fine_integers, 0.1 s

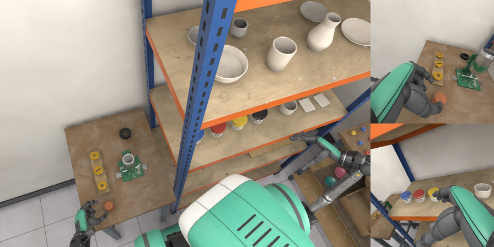R 209 -406 1136, 18 81 -56, 98 -14 12, 96, tips 15 -12 123, 21 106 124, 4 106 125, -13 107 122, -28 104 102. L 322 348 899, 31 -66 -68, -91 -42 0, 30, tips 15 -15 124, 16 -78 125, 6 -43 74, -10 -40 66, -21 -39 59. Camera 29 196 2058, 41 -24 -88, -36 -93 8
20936,-40636,113649,-17566,-16209,-10387,9600,1495,-1208,12305,2111,10568,12423,396,10634,12531,-1254,10671,12162,-2810,10439,10221,32212,34790,89912,21474,-13702,9330,3045,1532,-1525,12442,1566,-7812,12538,618,-4329,7439,-999,-3988,6561,-2142,-3870,5927

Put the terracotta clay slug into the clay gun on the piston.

20960,-40638,113646,-17566,-16208,-10387,9600,1492,-1200,12307,2112,10562,12425,393,10631,12533,-1256,10666,12164,-2811,10436,10223,32279,34496,89497,21475,-13706,9328,3059,1538,-1578,12446,1563,-7829,12539,619,-4318,7374,-1003,-3993,6562,-2120,-3860,5921
